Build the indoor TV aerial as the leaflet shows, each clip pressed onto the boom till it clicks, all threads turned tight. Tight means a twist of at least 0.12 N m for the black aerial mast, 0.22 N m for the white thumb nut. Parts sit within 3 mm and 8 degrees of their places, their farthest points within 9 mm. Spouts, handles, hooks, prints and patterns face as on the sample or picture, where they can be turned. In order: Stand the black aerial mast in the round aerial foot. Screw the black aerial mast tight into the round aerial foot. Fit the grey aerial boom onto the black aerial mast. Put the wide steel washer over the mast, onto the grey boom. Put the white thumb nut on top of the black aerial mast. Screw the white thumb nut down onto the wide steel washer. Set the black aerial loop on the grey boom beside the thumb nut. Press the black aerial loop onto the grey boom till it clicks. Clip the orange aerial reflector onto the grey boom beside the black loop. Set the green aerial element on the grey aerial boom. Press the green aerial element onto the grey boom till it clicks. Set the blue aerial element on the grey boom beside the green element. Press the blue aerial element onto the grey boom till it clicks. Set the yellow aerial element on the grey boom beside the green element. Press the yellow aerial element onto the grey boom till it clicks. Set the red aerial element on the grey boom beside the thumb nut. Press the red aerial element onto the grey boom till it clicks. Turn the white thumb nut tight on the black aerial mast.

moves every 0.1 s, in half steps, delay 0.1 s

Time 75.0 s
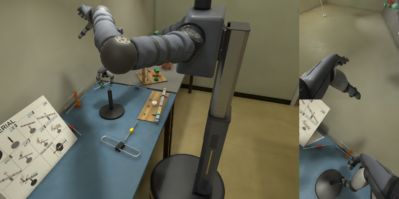C534 R439648513499600500402499521037t515521624i524573625m506573625r490541566l478540559e506611577 L425564494429561535498548412096t515512623i521394624m504394625r487393622l472396602e480554380

R512494510l501499501
hold
hold
hold
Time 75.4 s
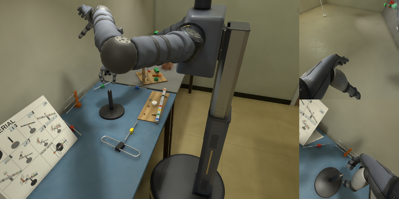C534 R442647516499600499402499521037t515521624i524573625m506573625r490541566l479539560e508612580 L425564494429561535498548412096t515512623i521394624m504394625r487393622l472396602e480554380

hold
R500522498
R501544496502500500500
R502554498
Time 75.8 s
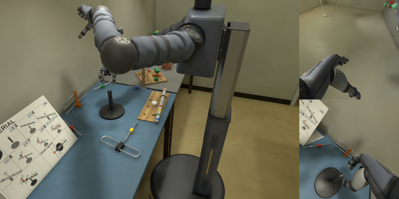C534 R442648515499600499402500521037t515521624i524573625m506573625r490541566l479539560e508612580 L425564494429561535498548412096t515512623i521394624m504394625r487393622l472396602e480554380

R500554500
R500548502
R502542500t500504500i500497500m500497500e506510499
R500534500i500496500m500496500
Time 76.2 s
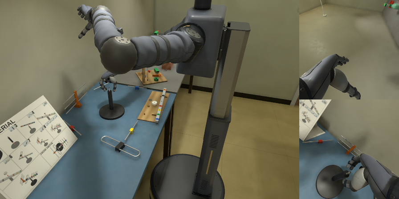C534 R442660515500600500402500521037t515521624i524573625m506573625r490541566l479539560e511617578 L425564494429561535498548412096t515512623i521394624m504394625r487393622l472396602e480554380

R500528502t500504500
R502516500t500504500i500496500m500496500
Ri500496500m500496500
Rt500503500m500496500
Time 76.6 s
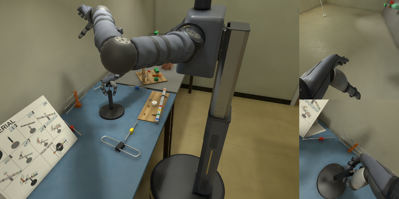C534 R442666515500600500402500521028t515525624i523569625m506569625r490541566l479539560e512618578 L425564494429561535498548412096t515512623i521394624m504394625r487393622l472396602e480554380

Rt500504500i500496500m500496500
Ri500496500m500499500
Rt500504500i500496500m500501500
R500500500t500499500i500501500m500499500
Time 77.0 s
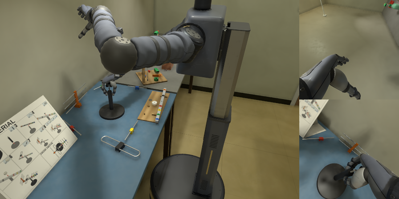C534 R442665515500600500402500521021t515529624i524565625m506565625r490541566l479539560e512618578 L425564494429561535498548412096t515512623i521394624m504394625r487393622l472396602e480554380

Rt500507498i499497499m500496499r500500499l500500499
Rt501513496i499494498m500493498r500500497l500500497
Rt501511497i499494499l501500497
R500500500500508500500t501513496i499494498m499493497r500500497
R500500500500546500500t501514496i499494498r500500497l501501497
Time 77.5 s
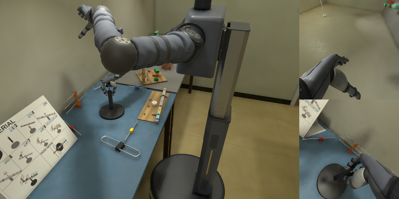C534 R442666515500600500402500521018t515531624i523563625m507564625r490541563l479539557e512618578 L425564494429561535498548412096t515512623i521394624m504394625r487393622l472396602e480554380

R500502500500588500500t502515495i499493497m499492497
R500504498500608498500t504517495i499492498m500491497r500500497e473508399
R502504498502606498500t506519494i499491498m500489496r500500497l500500498e458476411
R502504500502568500500t509520493m500487495l500500498
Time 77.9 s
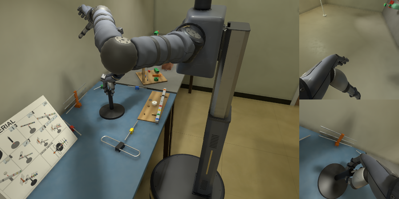C534 R442666515500600499433501574016t510532623i524561624m506566625r490541560l479540554e509621564 L425564494429561535498548412096t515512623i521394624m504394625r487393622l472396602e480554380

Rr500501497l500500498e487488480
Rt510520493i498495498l500501498
Rm499485494
hold
